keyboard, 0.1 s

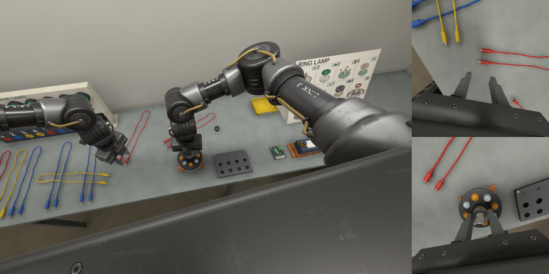R -70 661 302, 0 100 0, 100 0 6, 33. L -342 662 285, 0 100 0, 32 0 95, 41. Base. Head -15 60. Camera 1543, 0 87 50, 100 0 0

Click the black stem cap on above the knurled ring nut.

R> e12 x32
